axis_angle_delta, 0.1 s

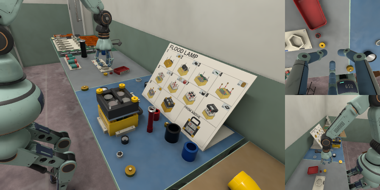R 421 60 98, -1 -1 -100, -62 -79 1, 33, tips 0 -25 146, 21 12 146, -21 12 147. Base. Camera 124 -820 459, 46 71 -53, 85 -52 5

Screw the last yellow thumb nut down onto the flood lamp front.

position: 0.5 3.2 -3.5; rotation: 0.07 -0.04 1.00 9.5; thumb: 0.0 0.0 0.0; index: 0.0 -0.1 0.0; middle: 0.0 0.0 0.0
